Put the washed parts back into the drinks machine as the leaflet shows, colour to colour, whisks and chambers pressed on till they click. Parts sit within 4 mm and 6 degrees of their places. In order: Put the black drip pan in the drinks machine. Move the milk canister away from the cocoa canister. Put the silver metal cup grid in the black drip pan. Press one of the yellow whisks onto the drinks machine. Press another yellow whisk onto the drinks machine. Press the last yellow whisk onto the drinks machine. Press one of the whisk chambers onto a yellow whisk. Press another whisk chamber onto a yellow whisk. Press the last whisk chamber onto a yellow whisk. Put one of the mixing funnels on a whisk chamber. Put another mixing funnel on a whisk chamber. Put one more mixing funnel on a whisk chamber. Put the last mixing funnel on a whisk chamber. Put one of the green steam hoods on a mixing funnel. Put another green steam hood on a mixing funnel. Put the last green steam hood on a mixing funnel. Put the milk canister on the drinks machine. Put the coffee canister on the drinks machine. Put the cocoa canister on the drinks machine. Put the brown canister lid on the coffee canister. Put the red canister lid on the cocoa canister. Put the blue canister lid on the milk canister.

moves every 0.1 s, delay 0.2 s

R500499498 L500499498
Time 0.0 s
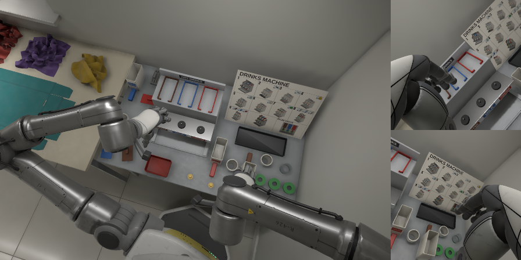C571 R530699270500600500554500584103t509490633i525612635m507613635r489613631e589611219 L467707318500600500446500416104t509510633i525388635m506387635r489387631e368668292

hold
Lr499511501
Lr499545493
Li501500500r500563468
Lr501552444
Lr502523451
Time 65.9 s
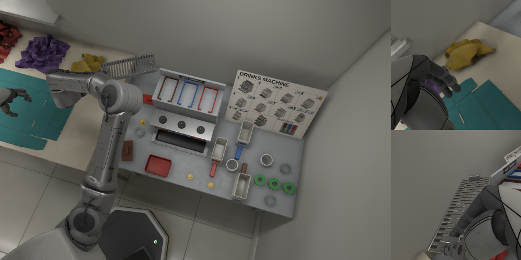C571 R397741399492565576598492518001t516538634i517560635m507549568r489547560e445671331 L309751362500600500460500408067t512491634i526408636m507407635r489456571e272713256

R503497442500517497500t504535483e477497505
R509502444500519497500t504535483e474495504
R515509447500520497500t504535483e473496504
R521514451500520497500t504535483e475495503
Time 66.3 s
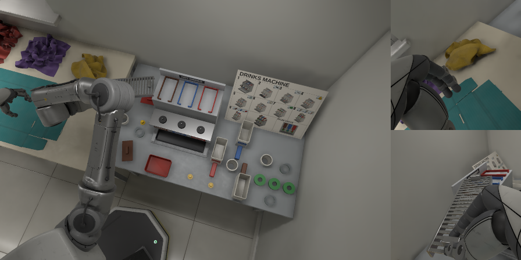C571 R398740373510564576599489497001t516538634i517560635m507549568r489547560e437667332 L309751362500600500460500408067t512491634i526408636m507407635r489456571e272713256

R526520455499519497500t504535483e482503505
R530525460499517498500t504535483e492512508
R533529464499514498500t504535483e500519510
R535531467499510498500t504535483e505522510
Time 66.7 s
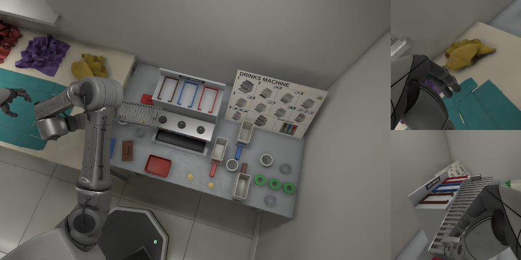C571 R409747355530564571595486473001t516538634i517560635m507549568r489547560e431668333 L309751362500600500460500408067t512491634i526408636m507407635r489456571e272713256

R537533469499507498500t504535483e507523509
R538535472t504535483e509524509
R538536476t504535483e511525509
R538537481t504535483e515529508
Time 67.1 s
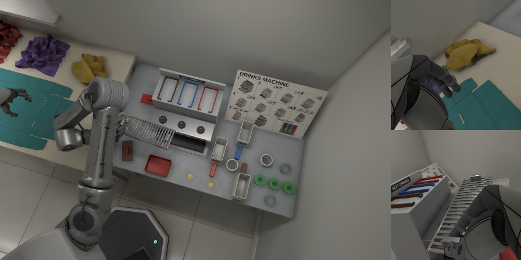C571 R422759344537563568592485464001t516538634i517560635m507549568r489547560e434674336 L309751362500600500460500408067t512491634i526408636m507407635r489456571e272713256

R539539486t504535483
R538540492t504535483
R537540498t504535483
R535539506t504535483
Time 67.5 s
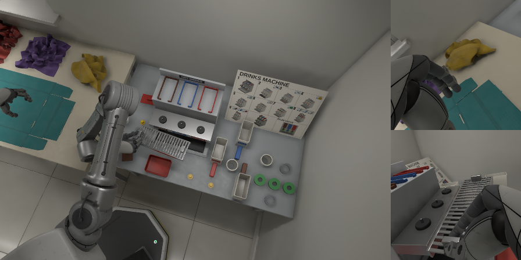C571 R440778338538563568592485463001t516538634i517560635m507549568r489547560e441689339 L309751362500600500460500408067t512491634i526408636m507407635r489456571e272713256

R531536516t504535483e522523499
R524529523t504535483e522518497
R517521526t504535483e517511497
R510514525t504535483e510508498
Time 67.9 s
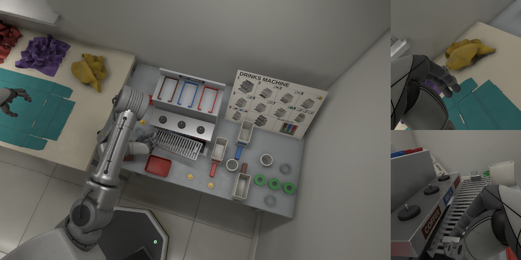C571 R453793344538563567592485463001t516538634i517560635m507549568r489547560e448699339 L309751362500600500460500408067t512491634i526408636m507407635r489456571e272713256

R506509520t504535483e510507498
R503504513t504535483e508506498
R502501505t504535483e504503499
Rt504535483e501501500
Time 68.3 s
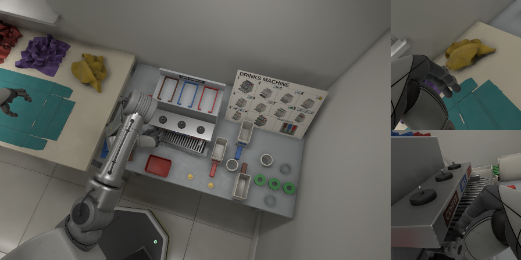C571 R456799353538563567592485463001t516538634i517560635m507549568r489547560e453702338 L309751362500600500460500408067t512491634i526408636m507407635r489456571e272713256

R499498498t504535483
Rt504535483
R499498498501499500500t504535483
R499498498502497500500t504535483
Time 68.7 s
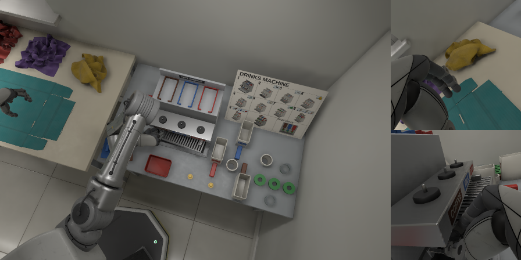C571 R457799353538564567592485463001t516538634i517560635m507549568r489547560e454702338 L309751362500600500460500408067t512491634i526408636m507407635r489456571e272713256

R500499497504495501500t504535483
R500499496506494501500t504535483
R500499495507493501500t504535483
R499498496506494501500t504535483
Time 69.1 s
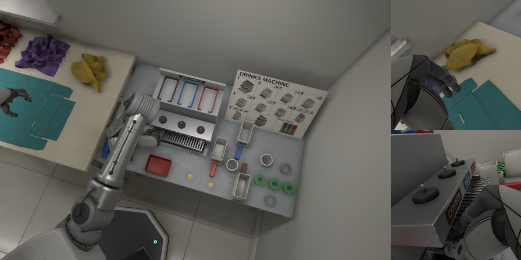C571 R456799353532560573594489468001t516538634i517560635m507549568r489547560e454702338 L309751362500600500460500408067t512491634i526408636m507407635r489456571e272713256

R499501497504496501500t504535483
R500505498t504535483
R499506497t504535483
R496503497t504535483
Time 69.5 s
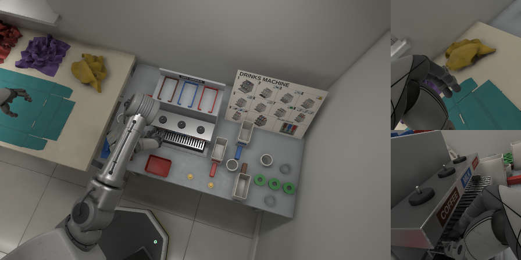C571 R456800352526556578596492473001t516538634i517560635m507549568r489547560e453705338 L309751362500600500460500408067t512491634i526408636m507407635r489456571e272713256

R496502497498500500500t504535483
R498505499497500500500t504535483
R500505500497500500500t504535483
R500502499498500500500t504535483
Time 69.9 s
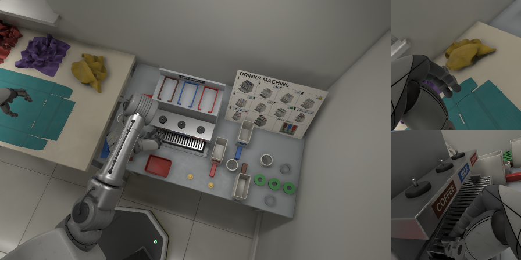C571 R455802352526558577596492473001t516538634i517560635m507549568r489547560e452706339 L309751362500600500460500408067t512491634i526408636m507407635r489456571e272713256

Rt504535483
Rt504535483
Rt504535483
Rt504535483
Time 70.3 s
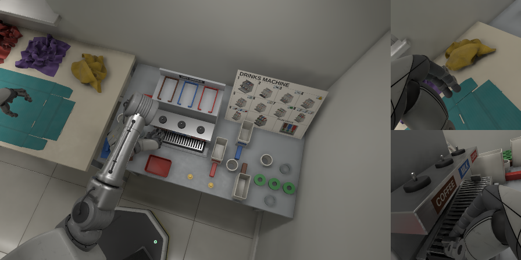C571 R455803352526560576596493473001t516538634i517560635m507549568r489547560e452706339 L309751362500600500460500408067t512491634i526408636m507407635r489456571e272713256

Rt503535483i506469484
R501499499t503535483
Rt503535483
Rt503535483
Rt503535483
Rt504535483
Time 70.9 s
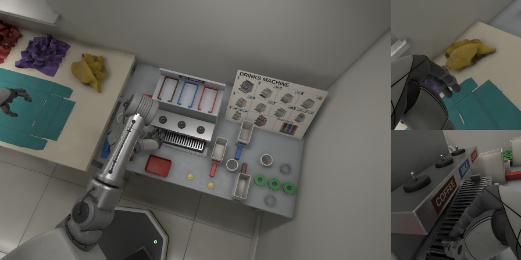C571 R455803352526560576596493473001t516538634i518561635m507549568r489547560e453706339 L309751362500600500460500408067t512491634i526408636m507407635r489456571e272713256

Rt504535483
R500502500499501499500t504535483
R500504501498501500500t504535483
R500504501498501502500t504535483
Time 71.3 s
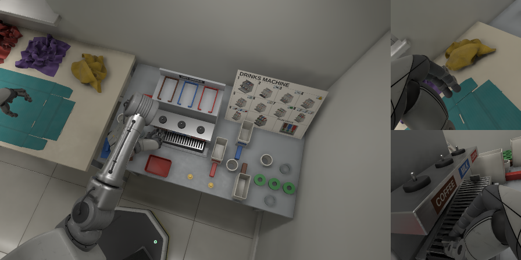C571 R455803352526560576596493473001t516538634i518561635m507549568r489547560e452706339 L309751362500600500460500408067t512491634i526408636m507407635r489456571e272713256

R502502499499501504500t504535483e511497496
R503501498500500505500t504535483
R503500498500500504500t504535483e514500494
Rt504535483
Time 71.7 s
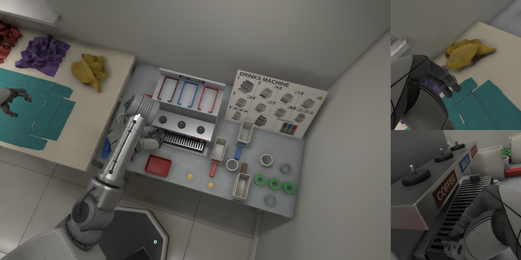C571 R455806353524562574596496472001t516538634i518561635m507549568r489547560e456706337 L309752362500600500460500408067t512491634i526408636m507407635r489456571e272713256

Rt504535483
Rt504535483
Rt504535483
Rt504535483
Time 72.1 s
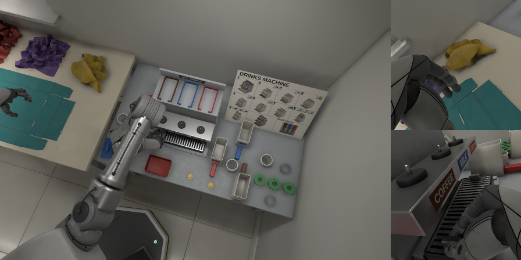C571 R456806353522563574596499472001t516538634i518561635m507549568r489547560e458706336 L309751362500600500460500408067t512491634i526408636m507407635r489456571e272713256

R500499499503500499500t504535483
R499500499506501498500t504535483
R499500499508501497500t504535483
R499499499509501496500t504535483
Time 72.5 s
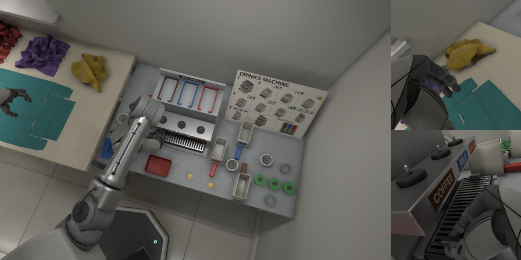C571 R456806353522561576596500472001t516538634i518561635m507549568r489547560e458706336 L309751362500600500460500408067t512491634i526408636m507407635r489456571e272713256

R499500499509501497500t504535483
R499501499508501497500t504535483
R499502501509501497500t504535483
R499502502509501497500t504535483
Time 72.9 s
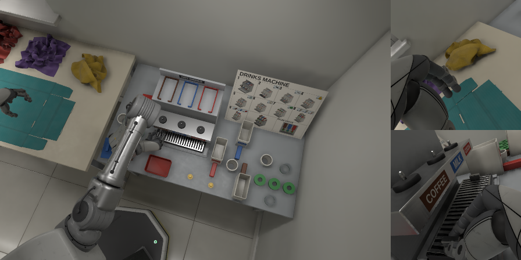C571 R455806352526550583595499470001t516538634i518561635m507549568r489547560e453712339 L309751362500600500460500408067t512491634i526408636m507407635r489456571e272713256

R499503503509502498500t504535483
R499504503510502498500t504535483i506468483
R500504503509501497500t504533484i506466482
R501503504507500497500t504533484
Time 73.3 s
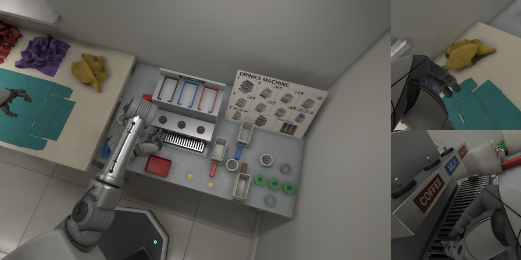C571 R455805352530541586595499468001t517538634i518561636m507549568r489547560e449717340 L309751362500600500460500408067t512491634i526408636m507407635r489456571e272713256

R502502504505500497500t504534484
R502503504505500498500t504534484
Rt504534484
R502502504503499499500t504534484
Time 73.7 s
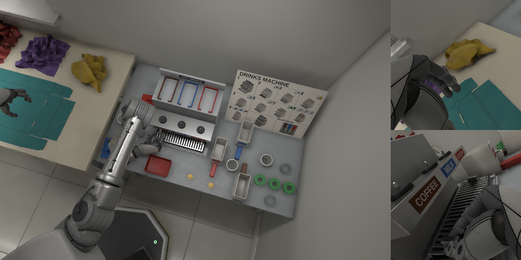C571 R455805351531535588595498468001t516538634i518561636m507549568r489546559e447720341 L309751362500600500460500408067t512491634i526408636m507407635r489456571e272713256

Rt504534484
Rt504534484
Rt504534484
R501501505499500500500t504534484
R501501505496500501500t504534484
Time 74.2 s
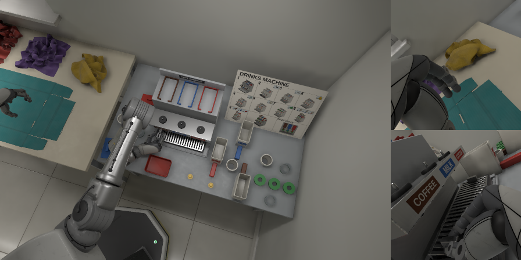C571 R455805351531534589595498468001t516538634i518561636m507549568r489546559e447721341 L309751362500600500460500408067t512491634i526408636m507407635r489456571e272713256

R500500505494500501500t504534484
R500500504493500501500t504534484
R500499504493500501500t504534484
R499498503494500501500t504534484
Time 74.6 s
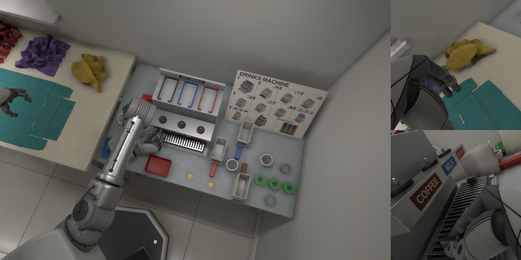C571 R455806352531543585594497467001t516538634i518561636m507549568r490547560e449717340 L309751362500600500460500408067t512491634i526408636m507407635r489456571e272713256

R500499502497500501500t504533484i506466481
R502500502t504533484
R503500501500500500500t504534484
R503500501500500500500t504534484
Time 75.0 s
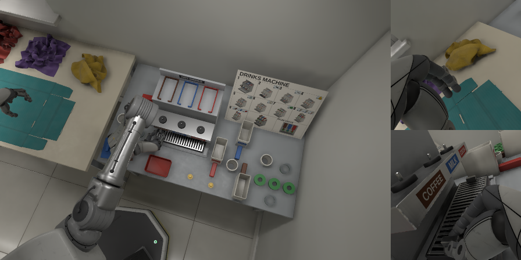C571 R455806352530548582594498466001t516538634i518561636m507549568r489547560e451715340 L309751362500600500460500408067t512491634i526408636m507407635r489456571e272713256

Rt504534484
Rt504534484
Rt504534484
Rt504534484i506467482
Rt504534484
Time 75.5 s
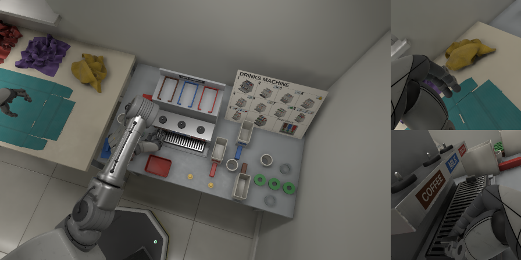C571 R455806352530549582594498467001t516538634i518561636m507549568r489547560e452714339 L309751362500600500460500408067t512491634i526408636m507407635r489456571e272713256

R500501502498500500500t504534484
R498502503495501501500t504534484
R499502503t504534484
R500503502t504533484
R501503501500500500500t504533484
R502503501500500501500t504533484
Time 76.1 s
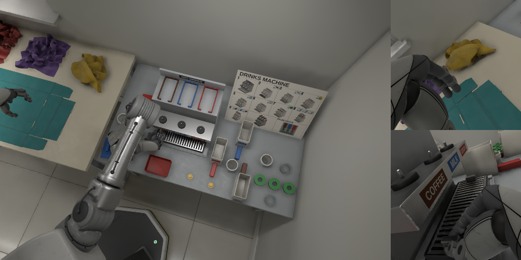C571 R455806352530553579594498466000t517538634i518561636m507549568r489547560e453712339 L309751362500600500460500408067t512491634i526408636m507407635r489456571e272713256

Rt504533484
Rt504533484
Rt504533484
Rt504533484
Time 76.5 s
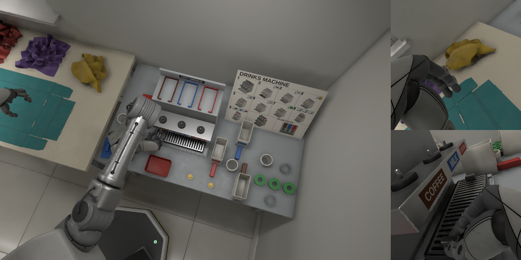C571 R455807352529554579594500466001t517538634i517561636m507549568r489547560e454712339 L309751362500600500460500408067t512491634i526408636m507407635r489456571e272713256

Rt503526489i505474487
Rt501509497i501491497
Rt500499500i501500500
Ri501501500
Rt500499500
Rt500498500i500500499
R501503502500500500500t499496500i499502499
Rt499493500i499504499m500499503r500498503
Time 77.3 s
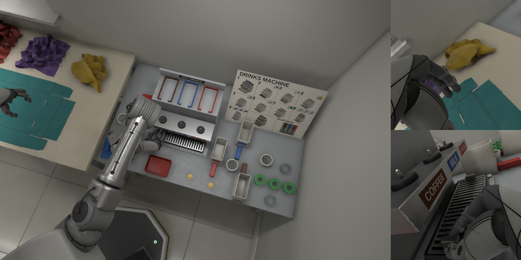C571 R455807352529553579594500466002t517538634i518564636m507549568r489547560e454712339 L309751362500600500460500408067t512491634i526408636m507407635r489456571e272713256

Rt499493501i498505500m500499504r500497505
Rt499493502i499502501m500499508r500498510
R501503501t499496502i500499500m500499509r500499512
R500500497t500508498i502487496m500499505r500501506
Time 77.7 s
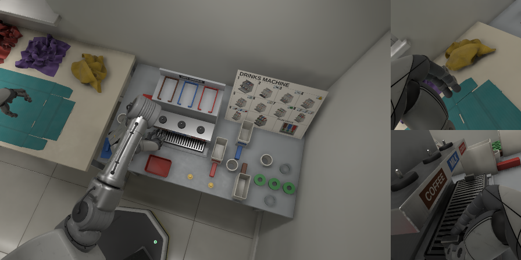C571 R455807352530554579594500465004t516537633i517567635m507548572r489544562e454712338 L309751362500600500460500408067t512491634i526408636m507407635r489456571e272713256

R499497493t499496502i500499500m500500502r500500503
R498493489t499495502i499503501m500500502r500500501
R496490487t499494501i499505501
R496489487i499502500
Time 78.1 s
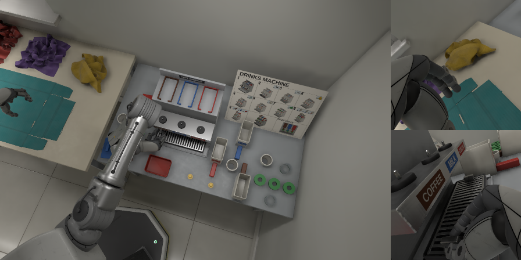C571 R455806350529554579594500466005t516535635i517565635m507547579r490543571e454712338 L309752363500600500460500408067t512491634i526408636m507407635r489456571e272713256

R496491487500500500500t500500499
R496493485r500500499
R494494481e491502504
R492494474498500501500t500501500
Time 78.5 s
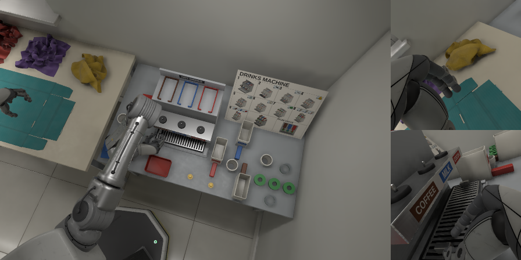C571 R453802345529554579594500466007t516533634i516567635m507547580r489543572e454711338 L309751362500600500460500408067t512491634i526408636m507407635r489456571e272713256

R491492469496500501500
R491491468493500502500
R490490474491500503500
R487485497487500505500
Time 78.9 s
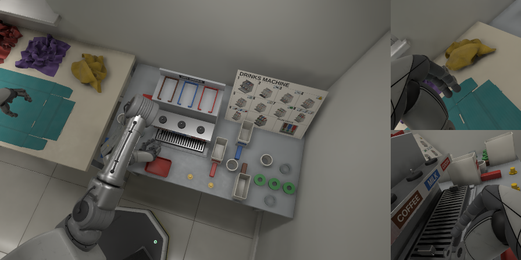C571 R450800333528559576594500466007t516534634i516567635m507547580r490543571e452712339 L309751362500600500460500408067t512491634i526408636m507407635r489456571e272713256

R484481521484501506500
R483478533483501506500
R483477533483500506500
R482477531483499507500
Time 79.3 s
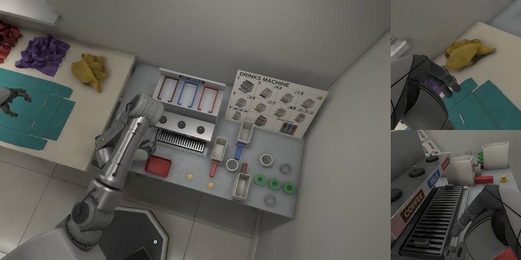C571 R444795336524573564594500465006t516534634i516567635m507547580r490543571e457703336 L309751362500600500460500408067t512491634i526408636m507407635r489456571e272713256

R482477530483499507500
R482478530483500507500
R482478530483500506500
R482478530483499506500e494491501
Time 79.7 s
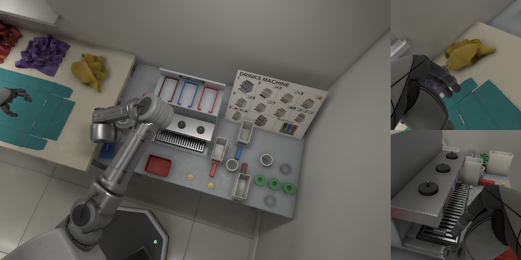C571 R437786348516589543594500465006t516534634i516567635m507547580r490543571e467692329 L309751362500600500460500408067t512491634i526408636m507407635r489456571e272713256

R481477531483499506500
R480477531484499507500
R481477531485500506500
R483479528488500505500
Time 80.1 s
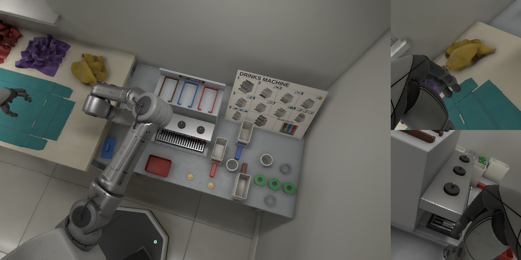C571 R429777361508598520594499465006t516534634i516567635m507547580r490543571e466688328 L309751362500600500460500408067t512491634i526408636m507407635r489456571e272713256

R485483523490500504500
R488487516494499503500
R492490511497499502500
R496494505
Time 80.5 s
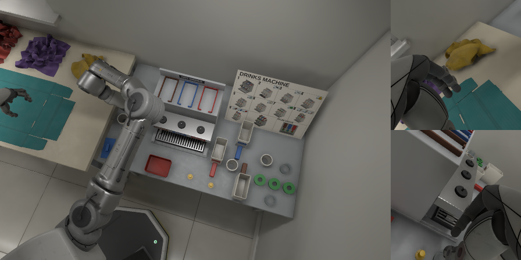C571 R422770371501600502594500465006t516534634i516567635m507547580r490543571e460687332 L309751362500600500460500408067t512491634i526408636m507407635r489456571e272713256

R499497501500500500500
R500499499
hold
hold
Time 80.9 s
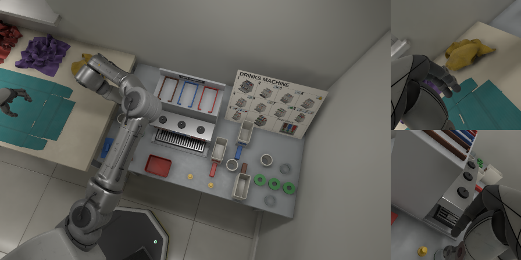C571 R420768374500600500594500466006t516534634i516567635m507547580r490543571e457687333 L309751362500600500460500408067t512491634i526408636m507407635r489456571e272713256

hold
Rt500499501i500502501m500500501
Rt498490503i500513503m499501510
Rt496474503i503528503m498515537
Rt494464499i507535499m497538549
Rt495467496i506527497m500559540
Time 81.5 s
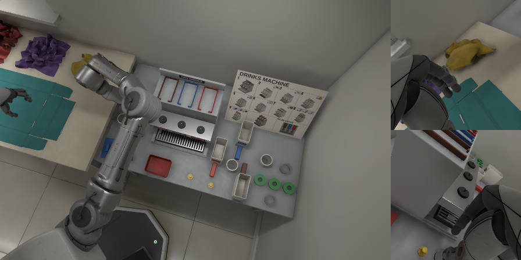C571 R420768374500600500594500466026t514522637i517582639m506548596r490543571e457687333 L309751362500600500460500408067t512491634i526408636m507407635r489456571e272713256

Ri506517496m502544517
Rm502526502
Rm501512499
hold
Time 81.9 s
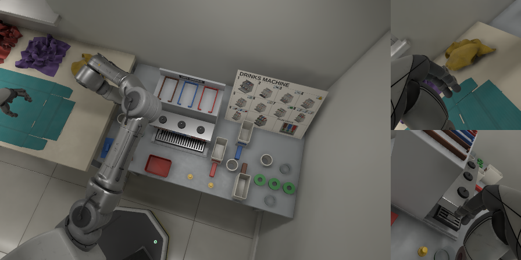C571 R420768374500600500594500466100t509490633i525609636m506605635r490543571e457687333 L309751362500600500460500408067t512491634i526408636m507407635r489456571e272713256

R500501498500499500500t501505501i501500500m500493501
R502506497500497500500t501509501i501496500m500487501
R504510497500496500500t502511501i500493500m500488500
R505512497500495500500t502511500i500494499m500491500
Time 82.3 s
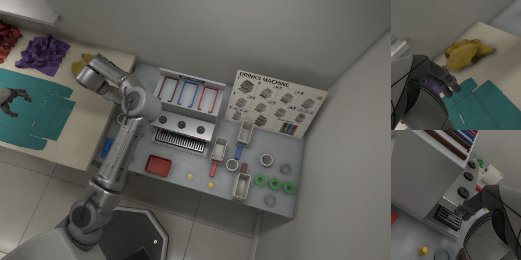C571 R420769374500600500594500467098t509493634i526608636m506606636r490543571e457687333 L309751362500600500460500408067t512491634i526408636m507407635r489456571e272713256

R505514497500493500500t502510500i500496498m500491500
R505516496500491500500t502509500i500496499m500490500
R506518496500490500500t502510500i500493500m500489500e499502501
R506518495500490500500t502510500i500491500m500489500
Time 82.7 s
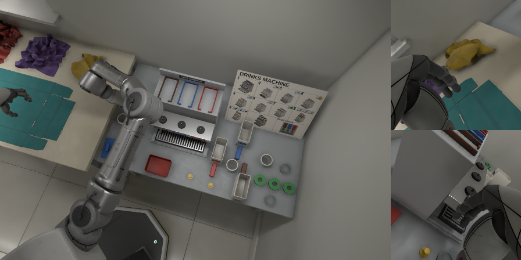C571 R423776373500600500597500477071t512508634i525599636m506591636r490543571e459689333 L309751362500600500460500408067t512491634i526408636m507407635r489456571e272713256

R506517496500489500500t502509500i500489500m500489500
R507517496500489500500t502509500i500489500m500489500
R506517496501489500500t501509500i500489500m500494500
R506518495501489500500t501509500i500490500m500496500
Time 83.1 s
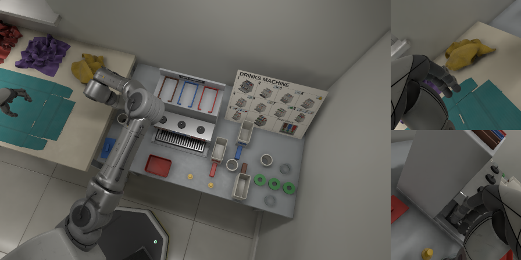C571 R425784372500600499600500492045t514520634i525586636m506577636r490543571e460690332 L309751362500600500460500408067t512491634i526408636m507407635r489456571e272713256

R506518495500489500500t500503500i500494500
R506517496500489500500t500503500i500494500
R506517496500490500500t500503499i500497499m500498499
R505517497500492500500t501514496i499492498m500493497r500501498
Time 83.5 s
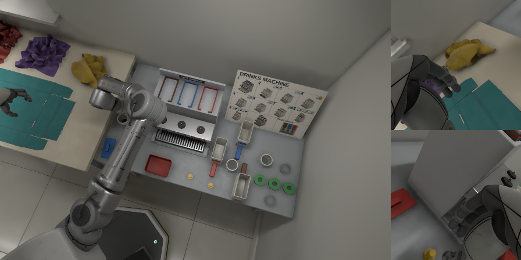C571 R428792370500600499600500508031t515527634i525576636m506573636r490543571e461692332 L309751362500600500460500408067t512491634i526408636m507407635r489456571e272713256

R504515497500493500500t499500500i500499500m501500500r500500501
R503512498501495500500t500507499i500496500m500497499r500500499
R501510498501497500500t499494502i501502501m500504501r500500501
R500508498500498500500
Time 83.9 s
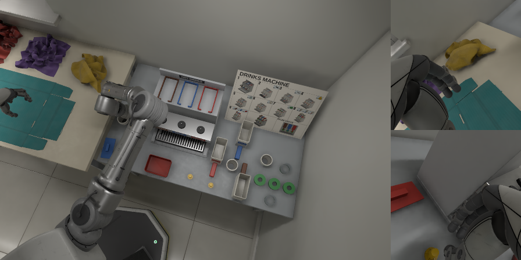C571 R430799370500600500598500518022t516533633i525572635m507570635r490543571e462694332 L309751362500600500460500408067t512491634i526408636m507407635r489456571e272713256

R500506498
hold
hold
hold
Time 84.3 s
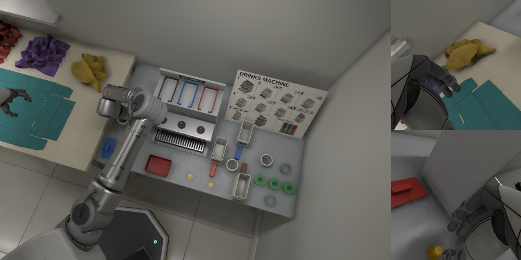C571 R430802369500600499598500520027t515529634i526573635m507573635r489544571e461695333 L309751362500600500460500408067t512491634i526408636m507407635r489456571e272713256

hold
R499506499501499500500
R498514499
R498521499
R499523499e485510509
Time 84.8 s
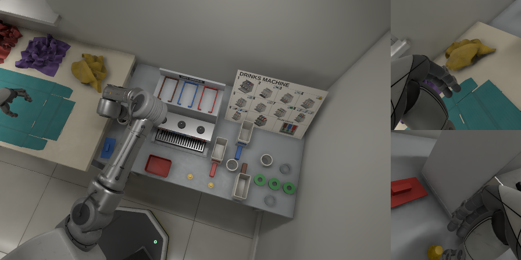C571 R430802370500600500598500520027t515529634i526573635m507573635r489544571e461696333 L309751362500600500460500408067t512491634i526408636m507407635r489456571e272713256

R500521499e489510507
R500515499e490509506
R500508498e496507503
Re497504502
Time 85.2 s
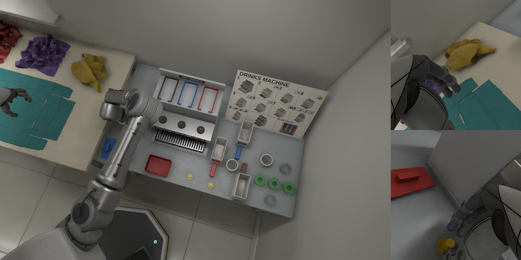C571 R429813370500600500598500521027t515529634i526573635m507573635r489544571e456701337 L309751362500600500460500408067t512491634i526408636m507407635r489456571e272713256

hold
hold
hold
hold
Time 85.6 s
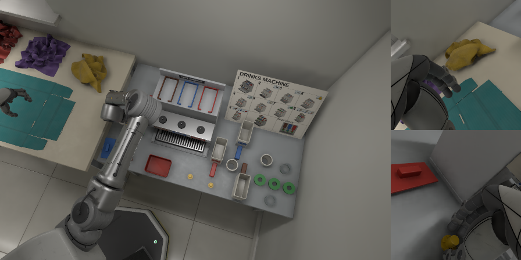C571 R429814370500600500598500521027t515529634i526573635m507573635r489544571e455701337 L309751362500600500460500408067t512491634i526408636m507407635r489456571e272713256

Rt501504500i500496500m500497500
Rt501506500i500495500m500496500
Ri500495500m500496500
Rt501504500i500495500m500496500
Rt501504500i500495500m500496500
Ri500494500m500496500
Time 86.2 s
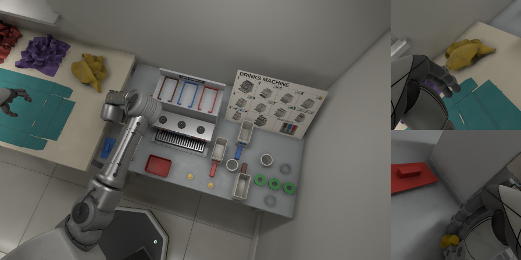C571 R429814370500600500598500521017t516535634i526568636m507569635r489544571e455701337 L309751362500600500460500408067t512491634i526408636m507407635r489456571e272713256

Rt501504500i500494500m500496500
Rt500499500i500494500m500501500
R500499499i499493500
Rt501505499i499498499m500498499
